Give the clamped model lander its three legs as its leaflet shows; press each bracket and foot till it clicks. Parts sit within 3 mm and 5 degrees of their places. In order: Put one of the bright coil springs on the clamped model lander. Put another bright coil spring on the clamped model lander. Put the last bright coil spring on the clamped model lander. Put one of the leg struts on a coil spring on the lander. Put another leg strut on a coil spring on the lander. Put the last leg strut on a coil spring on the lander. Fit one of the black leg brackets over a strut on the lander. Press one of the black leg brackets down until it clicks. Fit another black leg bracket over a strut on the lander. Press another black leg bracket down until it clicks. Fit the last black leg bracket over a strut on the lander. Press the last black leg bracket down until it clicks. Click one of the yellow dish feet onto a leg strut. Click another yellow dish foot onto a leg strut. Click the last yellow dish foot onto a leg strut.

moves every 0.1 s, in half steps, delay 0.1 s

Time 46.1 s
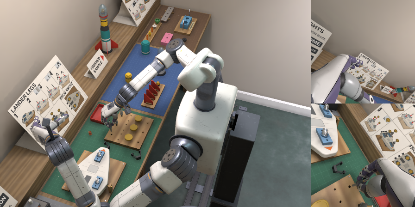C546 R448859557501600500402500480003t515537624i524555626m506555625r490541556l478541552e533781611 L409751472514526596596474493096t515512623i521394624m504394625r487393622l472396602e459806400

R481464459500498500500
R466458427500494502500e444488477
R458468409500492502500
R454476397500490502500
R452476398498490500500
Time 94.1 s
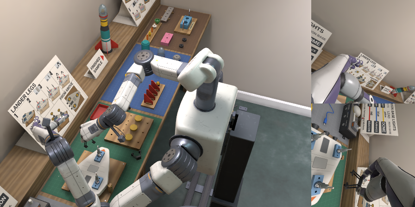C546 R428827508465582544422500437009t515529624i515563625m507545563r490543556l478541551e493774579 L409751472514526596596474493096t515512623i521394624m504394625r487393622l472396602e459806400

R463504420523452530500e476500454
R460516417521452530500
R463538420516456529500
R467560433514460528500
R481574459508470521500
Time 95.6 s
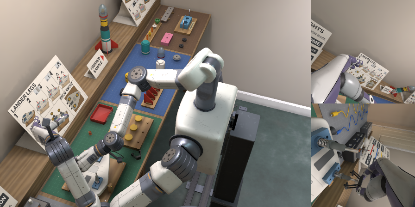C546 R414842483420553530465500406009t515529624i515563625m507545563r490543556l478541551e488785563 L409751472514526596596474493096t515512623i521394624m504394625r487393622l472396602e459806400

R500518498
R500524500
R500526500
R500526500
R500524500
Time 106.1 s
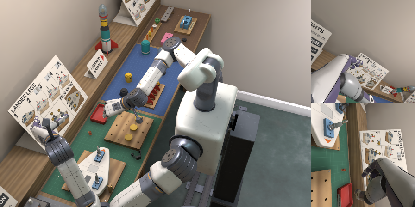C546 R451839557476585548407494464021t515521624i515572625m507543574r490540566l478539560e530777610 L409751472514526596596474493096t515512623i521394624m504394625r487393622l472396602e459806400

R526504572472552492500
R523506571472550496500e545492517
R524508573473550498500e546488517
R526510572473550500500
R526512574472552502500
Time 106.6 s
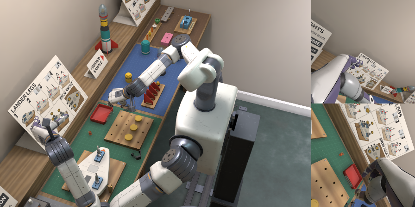C546 R457840574498595532400496506021t515521624i515572625m507543574r490540566l478539560e541776614 L409751472514526596596474493096t515512623i521394624m504394625r487393622l472396602e459806400

R528516574473552506500
R528518574473552508500
R530524573473550510500
R530528573476550511500
R532538573477550515500
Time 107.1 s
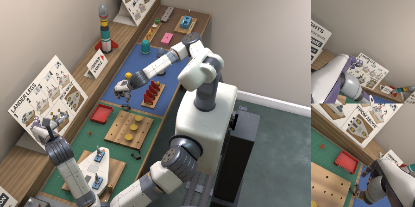C546 R464844590503600509412498547021t515521624i515572625m507543574r490540566l478539560e554776617 L409751472514526596596474493096t515512623i521394624m504394625r487393622l472396602e459806400

R532548573477550517500
R534558573479550519500
R532566573482550520500
R523578559484548520500e514516497
R513588542486542519500
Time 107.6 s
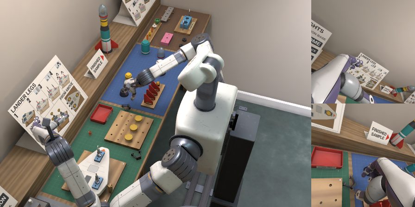C546 R471856607489599492438499579021t515521624i515572625m507543574r490540566l478539560e565777617 L409751472514526596596474493096t515512623i521394624m504394625r487393622l472396602e459806400

R498586519491528514500
R490572502495516507500
R491544496
hold
R500502498
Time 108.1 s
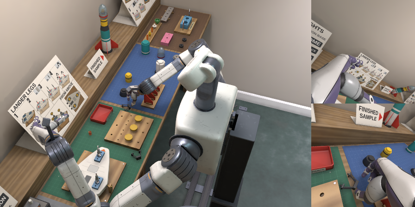C546 R471874612477597488457501590021t515521624i515572625m507543574r490540566l478539560e562785615 L409751472514526596596474493096t515512623i521394624m504394625r487393622l472396602e459806400

hold
hold
R498510498500506500500
R497518497502510502500
R495526495
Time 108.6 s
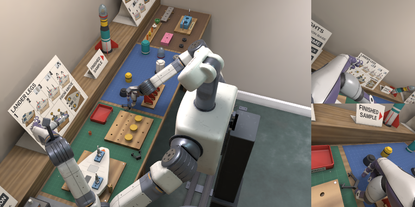C546 R471874611477597489458500591021t515521624i515572625m507543574r490540566l478539560e561785615 L409751472514526596596474493096t515512623i521394624m504394625r487393622l472396602e459806400

R495528497500504500500
R493524497
R496520499
hold
hold
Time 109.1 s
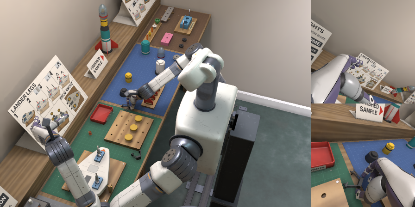C546 R470880611476597490461500592021t515521624i515572625m507543574r490540566l478539560e558790614 L409751472514526596596474493096t515512623i521394624m504394625r487393622l472396602e459806400

R500500500
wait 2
Rt500504500i500496500
hold
Rt500504500i500496500
Rt500504500i500496500
Ri500496500
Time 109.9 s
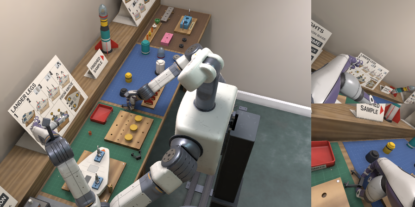C546 R470881611476597490461500592015t515525624i515568625m507543574r490540566l478539560e558790613 L409751472514526596596474493096t515512623i521394624m504394625r487393622l472396602e459806400

Rt500503500i500495500
Rt500503500i501495500
Rt500499500i500499500
Rt500508498i501492498m500500499r500500499l500500499
Rt501517495i502484494m500500497r500500497l501500497
Rt502523493i504479492
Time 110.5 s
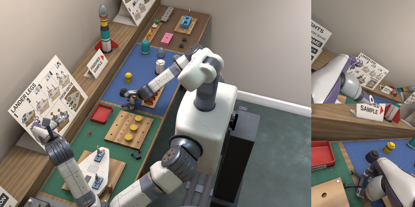C546 R470881611476597490461500592012t515527624i515564625m507543574r490540566l478539559e558790613 L409751472514526596596474493096t515512623i521394624m504394625r487393622l472396602e459806400

Rm500500497r500500497
R500496500t502523493i503480493m500500497r500500497l501500498
R500488500m500500497l501500498
R500480500t503522493m500500497r500500497l500500498
R500474500i504479492m500500497r500500497l500500498
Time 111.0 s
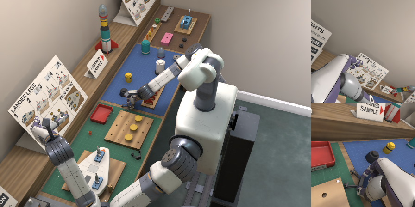C546 R470880611476597490461500592009t515529624i515563625m507543569r490540561l479539555e558790614 L409751472514526596596474493096t515512623i521394624m504394625r487393622l472396602e459806400

R500470500e504480507
R498468500m500500497r500501498l500501498
R500474500
R500486500
Rm500501498r499501499l500501499
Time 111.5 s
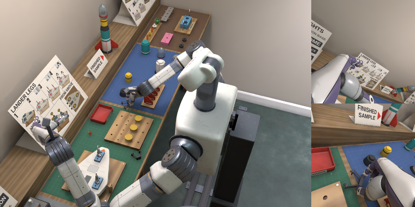C546 R470873611476597490461500592009t515529624i516563625m507543565r490541558l479540553e560786615 L409751472514526596596474493096t515512623i521394624m504394625r487393622l472396602e459806400

hold
hold
R495478475503492495500m500501499r500501499l500501499
R486456446506482491500
R477446411511472483500
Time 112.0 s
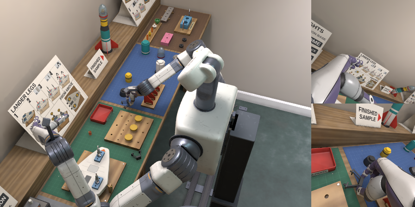C546 R469871608478597490459500591010t515529624i516563625m507545563r490542557l478542551e560785615 L409751472514526596596474493096t515512623i521394624m504394625r487393622l472396602e459806400

R473454393514464479500
R471460383515456476500e432502490
R471464383519452475500e421500486
R472464385523450475500
R474466389526450476500
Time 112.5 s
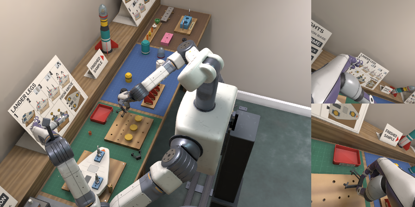C546 R464860583497600499431499573010t515529624i516563625m507545563r490542556l478542551e548785614 L409751472514526596596474493096t515512623i521394624m504394625r487393622l472396602e459806400

R478466394526450478500t504521492r500501499
R478468398527450482500e413498465
R479468400530448486500e412492461
R480470404532448487500e411490456
R482472408532450489500e416492452
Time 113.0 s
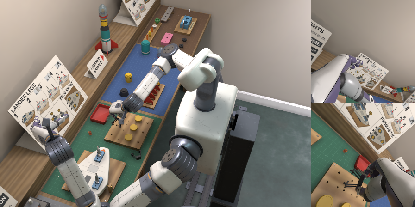C546 R459852560508597524408498538010t517530624i516564625m507545563r490543555l478542551e527785606 L409751472514526596596474493096t515512623i521394624m504394625r487393622l472396602e459806400

R484472407533450491500e417490446
R484472407532450495500e423488445
R485472409533450499500e426484442
R487472409533450501500e430482439
R487472411533450503500e435482436
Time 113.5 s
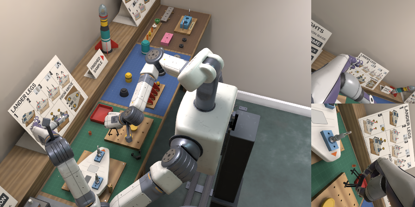C546 R455845539497586551400498497010t517530624i516564625m507545563r490543555l478542551e508783594 L409751472514526596596474493096t515512623i521394624m504394625r487393622l472396602e459806400

R487474409532450507500e439480435
R487476411531450510500e445480434
R489476408529450512500e449478433
R488474406530448514500e453476432
R488476406528450517500e457476431
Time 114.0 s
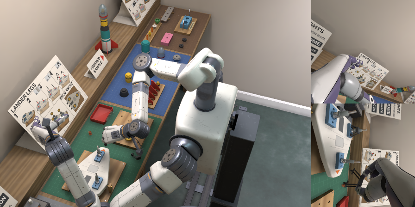C546 R450838518467569564410497457010t517530624i516564625m507545563r490543555l478542551e494778578 L409751472514526596596474493096t515512623i521394624m504394625r487393622l472396602e459806400

R488476404527450519500e467490440
R485478401525450521500e481520451
R484480395523450524500e494548462
R483486391520450526500e497552458
R482492387516452527500e499552457
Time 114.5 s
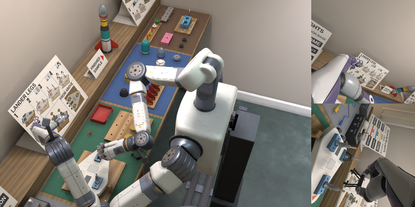C546 R446832494432547556435497424010t517530624i516564625m507545563r490543555l478542551e487779564 L409751472514526596596474493096t515512623i521394624m504394625r487393622l472396602e459806400

R481510394513458524500e505560458
R482530408510464520500t501521493e518576470
R488552445507474515500e528578488
R495564478504484509500e534572505
R500550502501492504500e527548511
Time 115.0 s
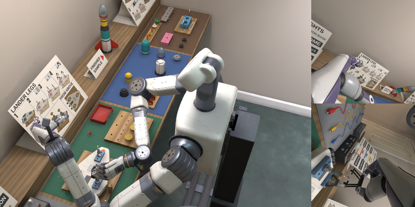C546 R441837473412529537460497408010t517530624i516564625m507545563r490543555l478542551e489794556 L409751471514526596596474493096t515512623i521394624m504394625r487393622l472396602e459806400

Re516524509
hold
hold
hold
R500502502504494499500
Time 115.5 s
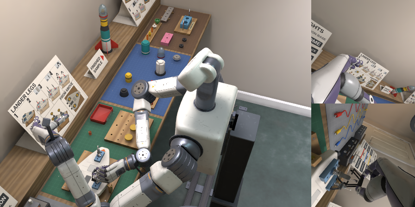C546 R441841473411528535463497407010t517530624i516564625m507545563r490543555l478542551e493801557 L409751472514526596596474493096t515512623i521394624m504394625r487393622l472396602e459806400

R498504502507490496500e503498514
R498506502507492496500e509508514
R500510500
R500516500
R500524500
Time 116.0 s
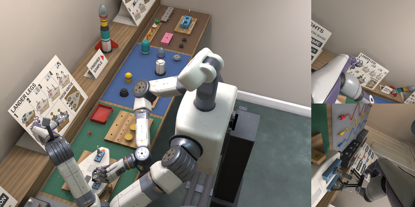C546 R441843473410529532467501406010t517530624i516564625m507545563r490543555l478542551e494801559 L409751472514526596596474493096t515512623i521394624m504394625r487393622l472396602e459806400

R500526500
R500528500
R500524500
R500522500
R500518500
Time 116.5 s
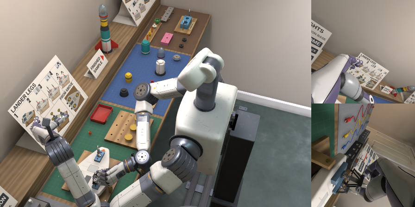C546 R441849473410529532467501406010t517530624i516564625m507545563r490543555l478542551e495805558 L409751472514526596596474493096t515512623i521394624m504394625r487393622l472396602e459806400

R500514500
hold
hold
hold
R502504500
R502506500500498500500
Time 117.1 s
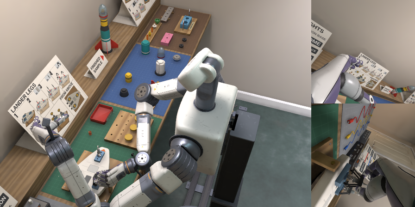C546 R441851473410529532467501406010t517530624i516564625m507545563r490543555l478542551e496806558 L409751472514526596596474493096t515512623i521394624m504394625r487393622l472396602e459806400

R502508502
R500506502
R500506500
R500506500
R500506500e506510501
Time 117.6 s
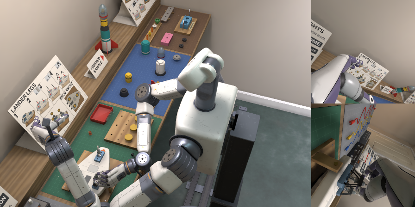C546 R441853473409529531467501405010t517530624i516564625m507545563r490543555l478542551e497807558 L409751472514526596596474493096t515512623i521394624m504394625r487393622l472396602e459806400

R500506500e511514502
Re511512502
R500502500
hold
hold
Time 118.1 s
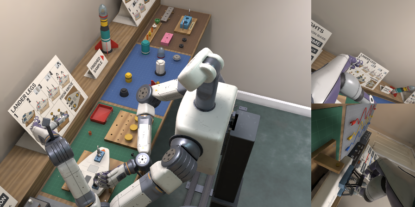C546 R441854473409529531467501405010t517530624i516564625m507545563r490543555l478542551e498809558 L409751472514526596596474493096t515512623i521394624m504394625r487393622l472396602e459806400

Rt501516495i502483494
Rt500505499i500494499
Rt500499500i500501500
Rt500497500i500503500
Ri501503500
hold
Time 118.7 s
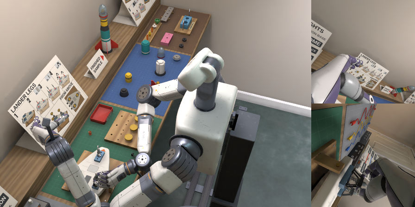C546 R441854473409529531467501405014t516527624i516566625m507545563r490543555l478542551e498809558 L409751472514526596596474493096t515512623i521394624m504394625r487393622l472396602e459806400

R500498500t500499500i500501500m500500501r500500501l500500501
R500490500492500502500i499501500m500499505r500498504l500498504
R500480500485500505500t499499501m500498507r500497505l500499503
R500482502485500505500i499501500m499498508r500498506l501498505
Rt499499500m499500506l500500503
Rm499500504l500500503
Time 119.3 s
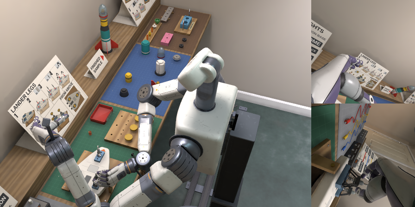C546 R441851473409529529468493406015t516525625i516568625m507543569r490540561l478540555e499809560 L409751472514526596596474493096t515512623i521394624m504394625r487393622l472396602e459806400

Rm500500502r500500502l500500502
Rm500500502r500500502
Rt500504500i500495500r500500503l501499502
hold
Ri500495500
Rt499504500i500494500
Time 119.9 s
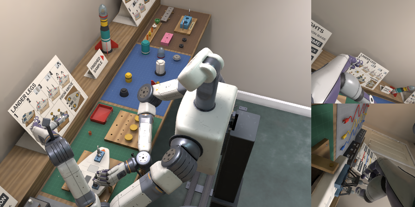C546 R441851473409529529468492406012t516527624i515566626m506543574r490540566l479539559e500810560 L409751472514526596596474493096t515512623i521394624m504394625r487393622l472396602e459806400

Ri500494500
Rt499503500i500494500
Rt500503500i501494500
Rt500504500i501494500
Rt500504500i501494499
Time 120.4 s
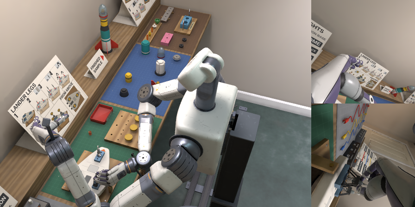C546 R441851473409529529468492406004t515532624i516558626m506543574r490540566l479539559e500810560 L409751472514526596596474493096t515512623i521394624m504394625r487393622l472396602e459806400

Rt500502499i500496498
Rt501506498i501492497m500500498r500500499l500500499
Rt502511497i502489496m500500497r500500497l501500497
R500504500t501512497i502488496m500500497
R500508500m500500497r500500497
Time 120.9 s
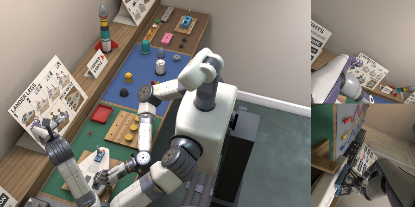C546 R441851473409529529468492406002t515533624i516555626m506543573r490540565l479539559e500810560 L409751472514526596596474493096t515512623i521394624m504394625r487393622l472396602e459806400

R500514500m500500497r500500497l500500498
R498520500t502511497m500500497l500500498
R497524503t503510497i502487495m500500497r500500497l500500498
R497526503t505510497m500500497r500500497l501501498
R497530505
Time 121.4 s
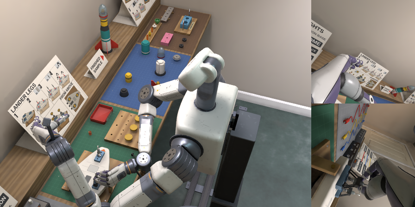C546 R441852473408527529468492406001t512534624i516556626m506544568r490540560l479539555e500811559 L410751472514526596596474493096t515512623i521394624m504394625r487393622l472396602e459806400

R495530505t504510497m500500497r500501498l500501498
R497530505
hold
R497524505m500501498r499501499l500501499
R499512504e494496501
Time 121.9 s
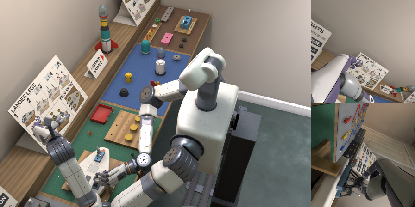C546 R441852473408526529468491406000t511534623i516556626m506544565r490541558l479541552e501811559 L410751472513526596596475493096t515512623i521394624m504394625r487393622l472396602e459806400

R501502504e493492504
R500494502r500501499e493490504
R502488502
R502484502
R502484502t502507498i501491497r500501499l500500499
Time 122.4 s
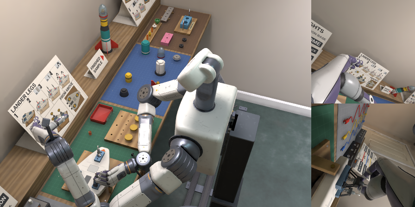C546 R441852473409529529468492406001t513534624i516556626m506545563r490542556l478542551e499810560 L409751472514526596596474493096t515512623i521394624m504394625r487393622l472396602e459806400

Rt501508498i502489497
Rt499509497i502488496
Rt498510497i502487495
hold
Rt499508498i502490497
Rt500503499i501497499
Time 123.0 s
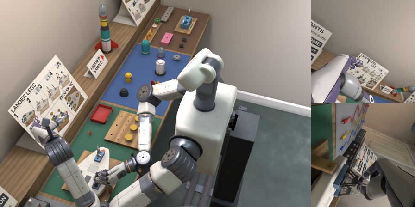C546 R441850473409529529468493406001t515534624i516556626m506545563r490543556l478542551e499809560 L409751471514526596596474493096t515512623i521394624m504394625r487393622l472396602e459806400

Rt500499500i500501500
Rt500497500i499503500
Rt500495500i499505500
Rt500486500i499517499m500498503r500500503l500499503
Rt500490500i499514499m500497505r500499503
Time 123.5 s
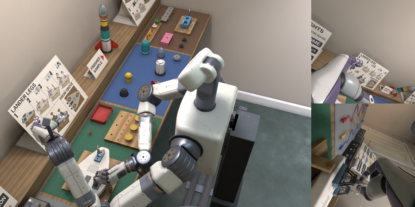C546 R442849473409528529468492406005t515531624i516559626m506545563r490543556l478542551e499809560 L409751472514526596596474493096t515512623i521394624m504394625r487393622l472396602e459806400

Rm500500506r500498507l501498506
R500500500m500500506r500499503l501499503
Rm500501506
R504496499r500500502l500500502
R523478493500502498500r500500503
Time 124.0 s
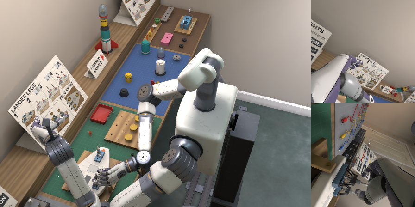C546 R442849473409529529468492406022t515521624i515573625m506543571r490541561l479540556e499809560 L409751472514526596596474493096t515512623i521394624m504394625r487393622l472396602e459806400

R547464492499506496500m500500501
R568482510498516492500i500499500r500500502l500500502e514518499
R575516537498524488500e530534506
R578540557497532484500r500499501e543546509
R577546563494538483500r500499501l501500501e551552510
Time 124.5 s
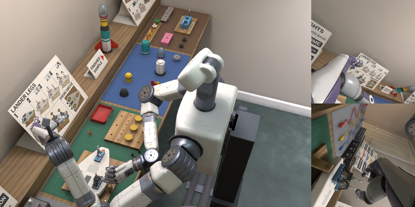C546 R453847475413533536459493409022t515521624i515573625m506543574r490541565l478539559e502812561 L409751471514526596596474493096t515512623i521394624m504394625r487393622l472396602e459806400

R575546564492542481500e556552504
R576546561490544480500e575564505
R578544561489546478500e604578507
R580544561488546480500e616576506
R581542563488544482500e604556509
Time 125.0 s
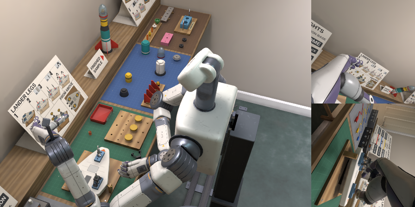C546 R471858491435549558432496427021t515521624i515572625m506543574r490540566l479539560e518826563 L409751472514526596596474493096t515512623i521394624m504394625r487393622l472396602e459806400

R577542563486540484500e581534515
R568542561489534488500e566520523
R556546562490528490500e571516528
R526546556492520493500e567510529
R500542549495512497500e547502529
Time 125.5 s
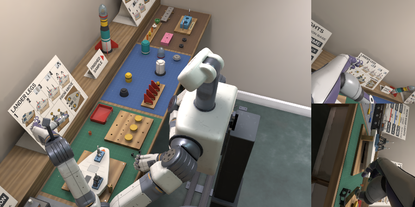C546 R490869506462562568413499452021t515521624i515572625m506543574r490540566l479539560e538835567 L409751472514526596596474493096t515512623i521394624m504394625r487393622l472396602e459806400

R488528531
R493512514500502500500
hold
hold
hold
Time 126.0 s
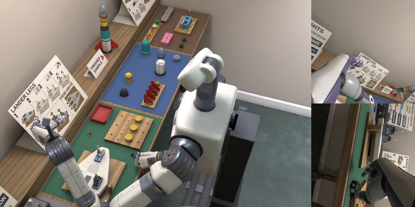C546 R490874513467564569410500457021t515521624i515572625m506543574r490540566l479539560e544835571 L409751472514526596596474493096t515512623i521394624m504394625r487393622l472396602e459806400

hold
R497504503500500498500
R491510508
R488520519
R485524528
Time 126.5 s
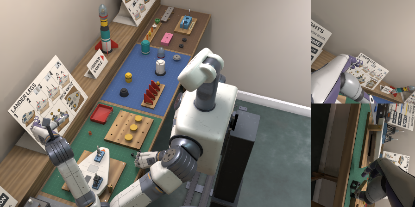C546 R489875513467564569410500457021t515521624i515572625m506543574r490540566l479539560e544835571 L409751472514526596596474493096t515512623i521394624m504394625r487393622l472396602e459806400

R488526529
R489522525
R491516516
R493512514
R495508507
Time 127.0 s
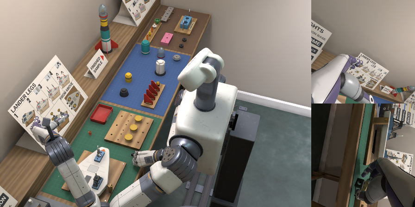C546 R486880519467564569410500457021t515521624i515572625m506543574r490540566l479539560e545833575 L409751472514526596596474493096t515512623i521394624m504394625r487393622l472396602e459806400

hold
hold
hold
Rt500504500i500496500
hold
Rt500504500i500496500
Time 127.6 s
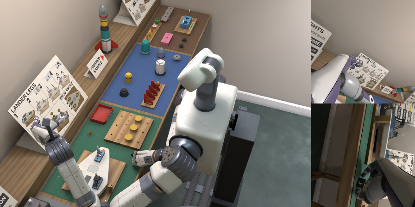C546 R486881520467564569410500457019t515523624i515571625m506543574r490540566l479539560e545833576 L409751472514526596596474493096t515512623i521394624m504394625r487393622l472396602e459806400

Rt500503500i500496500
Rt500503500i500496500
Rt500503500i500496500
Rt500503500i500496500
Rt500504500i500495500
Rt501506498i501493498l500500499
Rt501515496i502485495m500500497r500500497l500500497
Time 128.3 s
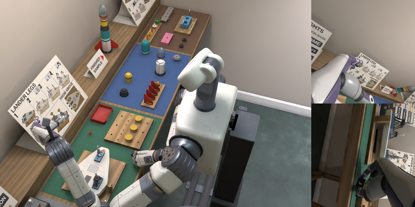C546 R486881520467564569410500457011t515528624i515565626m506543574r490540566l479539560e545833576 L409751472514526596596474493096t515512623i521394624m504394625r487393622l472396602e459806400

Rt502522493i504479492
Rm500500497r500500497
R500496500t502522492i503479492m500500497r500500497l501501498
R500490500t502522493m500500497l501501498
R500480500m500500497r500500497l501501498
